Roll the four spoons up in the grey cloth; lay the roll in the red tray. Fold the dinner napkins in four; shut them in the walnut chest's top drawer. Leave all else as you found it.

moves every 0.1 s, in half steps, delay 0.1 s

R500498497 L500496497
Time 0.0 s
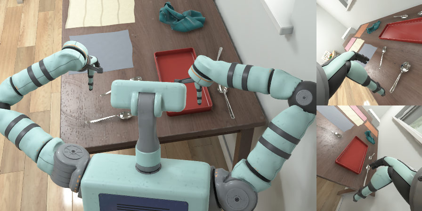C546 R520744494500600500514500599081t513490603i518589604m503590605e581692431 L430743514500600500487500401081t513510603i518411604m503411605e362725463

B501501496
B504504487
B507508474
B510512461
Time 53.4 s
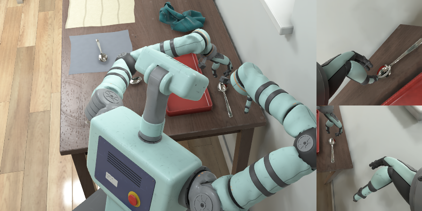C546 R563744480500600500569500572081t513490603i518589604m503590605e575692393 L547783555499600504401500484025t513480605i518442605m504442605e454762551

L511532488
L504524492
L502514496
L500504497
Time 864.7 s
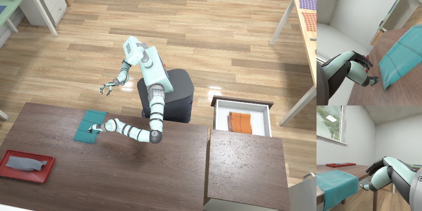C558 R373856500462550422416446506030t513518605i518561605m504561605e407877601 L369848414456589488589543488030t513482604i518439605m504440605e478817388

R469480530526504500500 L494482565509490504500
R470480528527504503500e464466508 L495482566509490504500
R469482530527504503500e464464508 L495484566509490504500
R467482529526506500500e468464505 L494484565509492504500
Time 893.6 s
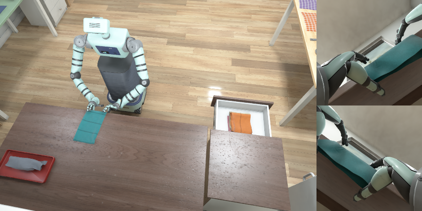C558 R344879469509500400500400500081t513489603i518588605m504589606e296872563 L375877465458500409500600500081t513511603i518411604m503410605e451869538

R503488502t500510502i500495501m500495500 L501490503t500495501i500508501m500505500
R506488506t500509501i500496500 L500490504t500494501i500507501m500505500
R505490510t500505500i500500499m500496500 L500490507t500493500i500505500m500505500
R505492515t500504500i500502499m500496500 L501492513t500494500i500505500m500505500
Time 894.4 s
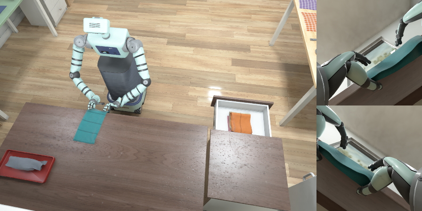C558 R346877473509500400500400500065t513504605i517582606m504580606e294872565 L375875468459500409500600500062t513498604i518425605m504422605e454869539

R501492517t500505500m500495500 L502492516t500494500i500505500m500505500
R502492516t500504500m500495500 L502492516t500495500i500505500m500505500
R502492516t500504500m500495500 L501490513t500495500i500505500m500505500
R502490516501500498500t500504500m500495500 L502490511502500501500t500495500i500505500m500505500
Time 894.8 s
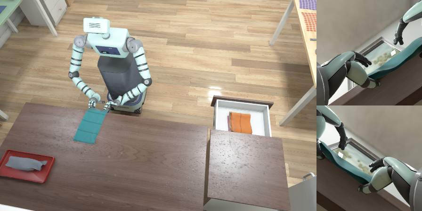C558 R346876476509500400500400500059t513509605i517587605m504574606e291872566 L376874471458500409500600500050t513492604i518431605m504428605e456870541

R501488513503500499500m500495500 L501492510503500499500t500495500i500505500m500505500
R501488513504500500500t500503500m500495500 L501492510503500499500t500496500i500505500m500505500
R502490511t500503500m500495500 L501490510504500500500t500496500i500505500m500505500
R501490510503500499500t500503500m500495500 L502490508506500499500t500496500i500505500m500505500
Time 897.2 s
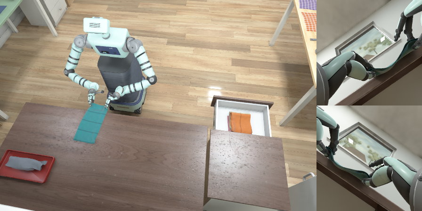C558 R346871484510533406494406466021t513529605i517587605m503538606e280871574 L377870477459533415506594534000t513469605i518457605m503459605e467865542

Rt499505500 Lt502483494
Rt499506499 Lt502483494
Rt499507499
Rt500507499
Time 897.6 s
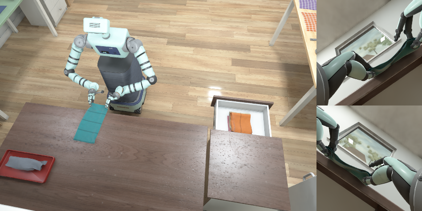C558 R346871484510533406494406466019t513532605i517587605m503540606e280871574 L377870477459533415506594534000t512468605i516457605m503459605e467865542

Rt500507499
Rt499507499
Rt500508497i500496501m501495497
Rt500514495i500491502m501493496
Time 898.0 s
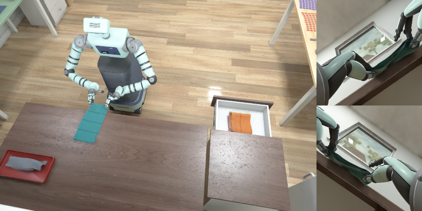C558 R346871484510533406494406466017t513535606i517587605m503541607e280871574 L377870477459533415506594534000t512468605i516457605m503459605e467865542

Rt501518493i500489502m501492495
hold
Rt499511496
Ri500498500m501496498
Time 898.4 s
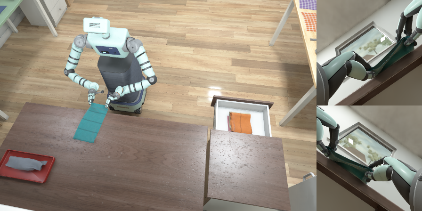C558 R346871484510533406494406466000t517548601i517576607m503537604e280871574 L377870477459533415506594534000t512468605i516457605m503459605e467865542

hold
hold
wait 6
R502496501
R502494501t496498500i500497500m499500499
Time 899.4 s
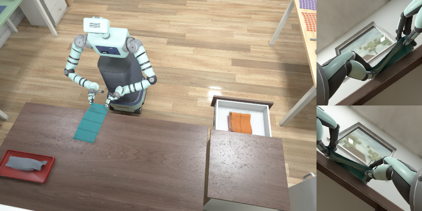C558 R346871484510533406494406466000t518549601i517574607m504538605e280871574 L377870477459533415506594534000t512468605i516457605m503459605e467865542

R502492504t495484503i500491499m499511500
R502492504t495475503i500487498m499518501
R502492504t496472503i500489499m500521502e498494492
R502492504t497476500i500494499m500517500
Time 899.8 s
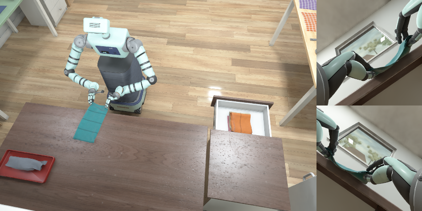C558 R346870484510533406494406466010t514534604i517564606m503549605e280871573 L377870477459533415506594534000t512468605i516457605m503459605e467865542

R503492502t499488500m500508500
Rt500496500m500502500
R501494503
hold
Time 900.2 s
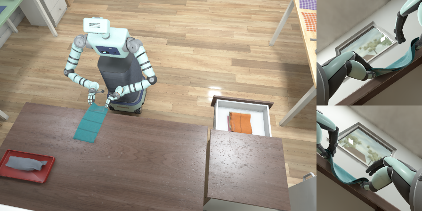C558 R347869485510533406494406466030t513518604i517560605m503561605e280870572 L377870477459533415506594534000t512468605i516457605m503459605e467865542

Rt500501500
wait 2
Rt500505500i501495500m500494500
R502498501
R502500501i500495500m500494500
R500500500503500499500t500504500i500495500m500494500
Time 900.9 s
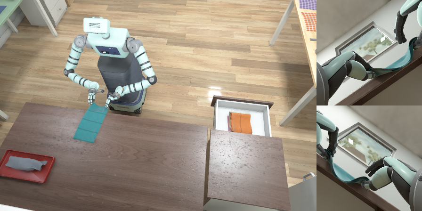C558 R347869485510533406494406466022t513522604i518557605m503556606e280870572 L377870477459533415506594534000t512468605i516457605m503459605e467865542

R500500500t500504500i500495500m500494500
R500500500i500495500m500494500
Rt500504500i500494500m500494500
R501498503t500504500i500494500m500494500
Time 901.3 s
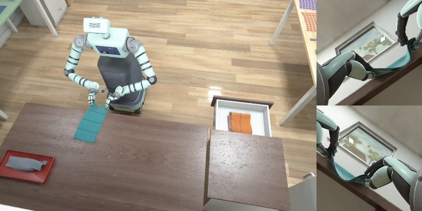C558 R347870484510534407494406465012t513526604i518551606m503549606e280870572 L377870477459533415506594534000t512468605i516457605m503459605e467865542

R501498503t500504500i500494500m500494500
Rt500504500i500494499m500494499
Rt500505500i500494499m500494499
Ri500495499
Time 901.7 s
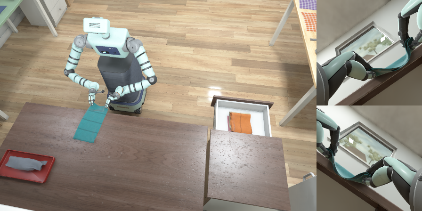C558 R347870484510534407494406465000t513530604i518544606m503542606e280870572 L377870477459533415506594534000t512468605i516457605m503459605e467865542

Rt500506500i500495499
Rt500504499i499498499
Rt500510497i499494498m501495498
Rt501516494i498490496m501494497
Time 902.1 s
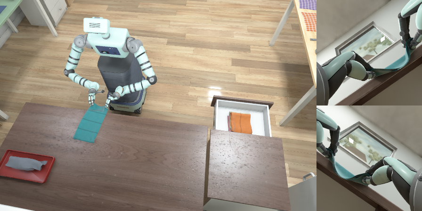C558 R347870484510534407494406465000t513531606i518543606m503540606e280870572 L377870477459533415506594534000t512468605i516457605m503459605e467865542

Rt501518493i498488495m501493496
hold
hold
hold
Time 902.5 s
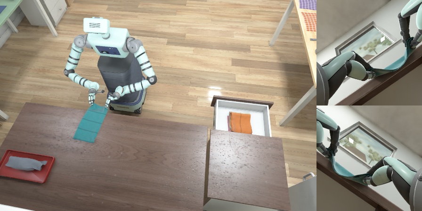C558 R347870484510534407494406465000t511531605i514542605m503539606e280870572 L377870477459533415506594534000t512468605i516457605m503459605e467865542

Rm501494497
R500494500503500499500 L500494500
R498492499 L500490500503500499500
R497486498504500500500 L500484500507500500500
R495478497508500498500 L501478498510500499500
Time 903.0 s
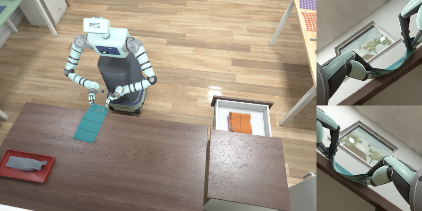C558 R347869484510536407494407464000t512531605i514542605m505540606e280870572 L377869477459535415506593535000t512468605i516457605m503459605e467865542

R493470493511500498500 L500470496511500498500
R492464490514500497500 L500464493514498497500
R490458489516500498500 L500458493517498496500e504472479
R490452489518500498500 L499452494518500498500e505464474
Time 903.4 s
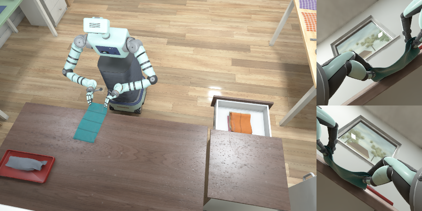C558 R345863482511544411492411455000t512531605i514542605m505540606e278867571 L377863475460543419507589544000t512468605i516457605m503459605e468862540

R493448488518500498500 L498446492519500496500
R494444487518500498500e492464468 L498442492519500496500
R494438487518500498500e494458465 L499438490518500498500
R494434487517500496500e497458465 L499432487518500498500
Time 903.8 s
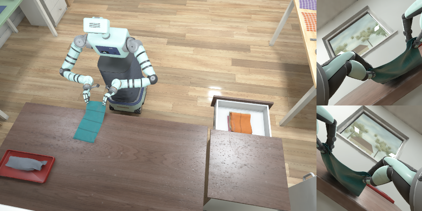C558 R343852479512556418490419443000t512531605i514542605m505540606e276861565 L376852473462556426510582557000t512468605i516457605m503459605e469855534

R497430486517500496500e501458465 L497430486518500498500
R497430486518500498500e505456463 L496430488518500498500
R499428487518500498500e507452464 L499428487517500496500
R498428489518500498500e508450465 L499428487517500496500
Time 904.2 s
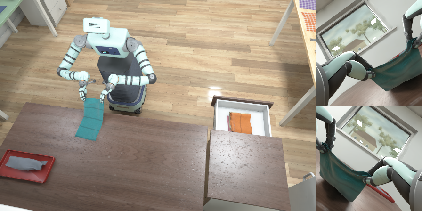C558 R343838475514566426489427432000t512531605i514542605m505540606e276851558 L376838470463566435511573568000t512468605i516457605m503459605e467844527

R498428489517500496500e510450466 L498428489518500498500
R497432491517500496500e511450469 L497432491518500498500
R495432492517500496500e511450472 L495432490517500496500
R494432494516500498500e512448474 L494432494517500496500
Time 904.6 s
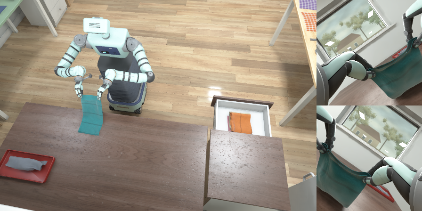C558 R342823473515575436487437423000t512531605i514542605m505540606e278840550 L375823467464575444513563577000t512468605i516457605m503459605e464832522

R495434497516500498500 L494434498516500498500
R494436498514500497500 L493436500514500497500
R494436498514500497500 L494436498514500497500
R493436500514500497500 L494436498513500499500e478448490
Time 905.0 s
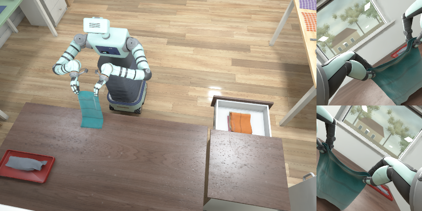C558 R341810472517582445486447417000t512531605i514542605m505540606e281829545 L374810466466582454514553584000t512468605i516457605m503459605e459820518

R493436500514500497500 L493436500513500499500
R493436500513500499500 L494436501514500497500
R494438501513500499500 L493438500514500497500
R494442501514502497500 L493442500513500499500
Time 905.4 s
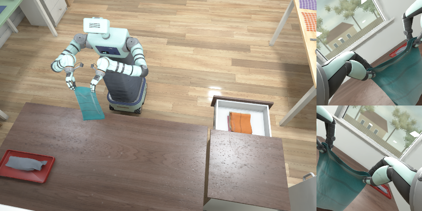C558 R339797471519587454485456411000t512531605i514542605m505540606e284817542 L373796466468587463515543589000t512468605i516457605m503459605e454808516

R494448501511500498500 L494448501510500499500
R497456501508500498500 L497456501508500498500
R497466501506500499500 L497466501506500499500
R498476503504500500500 L499476502504500500500
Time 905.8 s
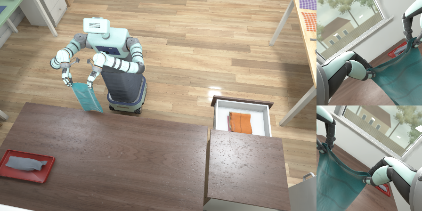C558 R338787471520590461484464408000t512531605i514542605m505540606e287807540 L371787466469590470516536592000t512468605i516457605m503459605e448799516

R498486503 L499484502
R501492503
hold
hold
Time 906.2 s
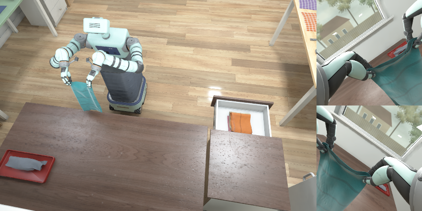C558 R338785471520591463484466407000t512531605i514542605m505540606e288804540 L371784465469591472516534593000t512468605i516457605m503459605e447797516

hold
hold
hold
L501496503501500498500
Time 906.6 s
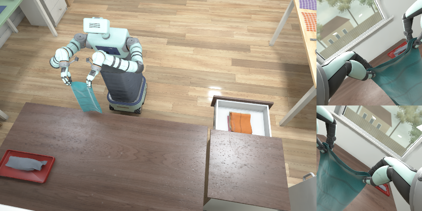C558 R338785471520591463484465407000t512531605i514542605m505540606e288804540 L371784465469591471516535593000t512468605i516457605m503459605e447797516

hold
hold
L500498504
R501496503
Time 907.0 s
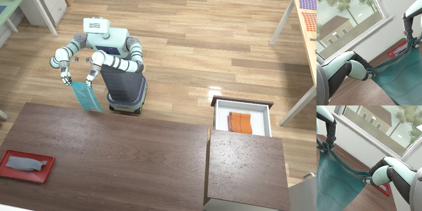C558 R338785471520591463484465407000t512531605i514542605m505540606e288804540 L371784465469591472516534593000t512468605i516457605m503459605e446796516

hold
hold
hold
hold
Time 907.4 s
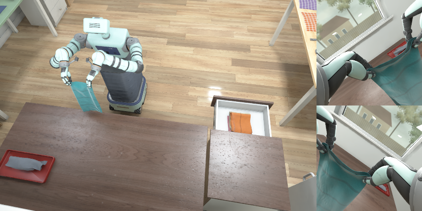C558 R338784471520591463484465407000t512531605i514542605m505540606e288804540 L371784466469591472516534593000t512468605i516457605m503459605e446796516

hold
hold
hold
hold
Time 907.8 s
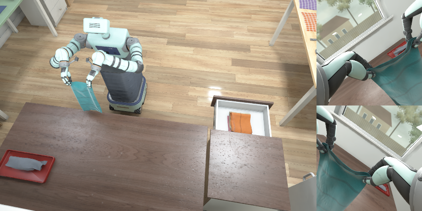C558 R338784471520591463484465407000t512531605i514542605m505540606e288804540 L371784466469591472516534593000t512468605i516457605m503459605e446796516

hold
hold
hold
B500501500
B500503500
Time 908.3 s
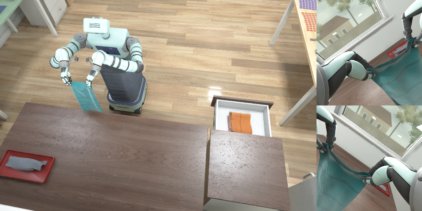C558 R338784471520591463484465407000t512531605i514542605m505540606e288804540 L371784466469591472516534593000t512468605i516457605m503459605e446796516

B500508500
B499513500
B499517500
R507496504500500500500 B499521501
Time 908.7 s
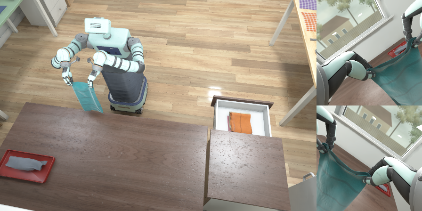C558 R341785471520591463484465407000t512531605i514542605m505540606e292804540 L375785465469591472516534593000t512468605i516457605m503459605e450796516

R503496502 B499525501
B499529501
B498533501
B498537501
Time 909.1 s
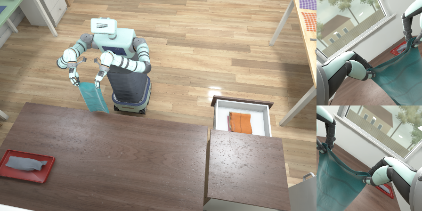C558 R354785469520591463484466407000t512531605i514542605m505540606e303804538 L387784464470591472516534593000t512468605i516457605m503459605e461796515

B498541501
B498544501
B498548501
B497551501
